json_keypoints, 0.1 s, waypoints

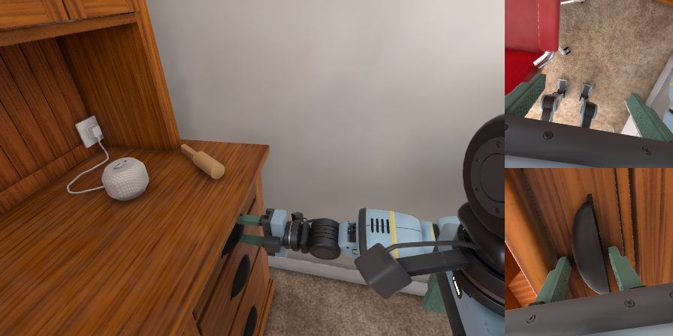R 830 -325 684, 100 -1 -7, -7 0 -100, 52. L 498 -32 871, 0 0 -100, 0 -100 0, 110. Camera 615 126 1172, 29 -79 -53, -95 -29 -8
{"right": {"points": [709.9, -323.9, 691.6, 832.0, -324.9, 719.8, 827.3, -324.9, 647.7]}, "left": {"points": [497.6, -31.9, 991.2, 497.6, -96.9, 871.2, 497.6, 33.1, 871.2]}}

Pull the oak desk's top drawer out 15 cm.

{"right": {"points": [711.1, -323.2, 692.5, 833.4, -324.5, 719.7, 828.1, -324.8, 647.8]}, "left": {"points": [497.6, -31.9, 991.2, 497.6, -96.9, 871.2, 497.5, 33.1, 871.2]}}
